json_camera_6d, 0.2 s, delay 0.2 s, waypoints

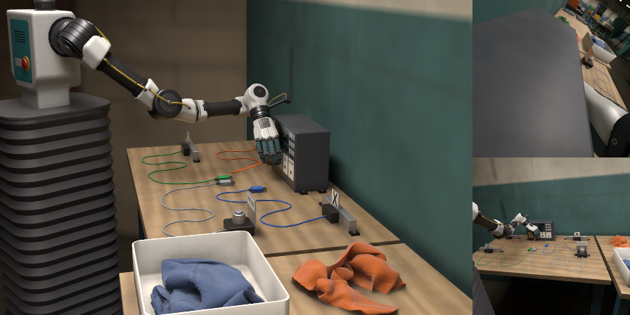R 130 4 2067, 20 94 26, 10 25 -96, 20, tips 10 35 123, 21 68 125, 4 71 126, -14 65 122, -28 63 110. Base. Camera 641, -1 -96 -28
{"arm": {"position": [0.130, 0.004, 2.067], "rotation": [0.975, -0.220, 0.042, 0.098, 0.250, -0.963], "gripper": 0.020, "thumb": [0.010, 0.035, 0.123], "index": [0.021, 0.068, 0.125], "middle": [0.004, 0.071, 0.126], "ring": [-0.014, 0.065, 0.122], "little": [-0.028, 0.063, 0.110]}, "base": [0.000, 0.000, 0.000]}

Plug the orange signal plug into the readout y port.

{"arm": {"position": [0.130, 0.004, 2.067], "rotation": [0.960, -0.257, 0.113, 0.181, 0.257, -0.949], "gripper": 0.005, "thumb": [0.019, 0.068, 0.107], "index": [0.020, 0.046, 0.118], "middle": [0.004, 0.054, 0.120], "ring": [-0.012, 0.059, 0.120], "little": [-0.027, 0.064, 0.110]}, "base": [0.000, 0.000, 0.001]}
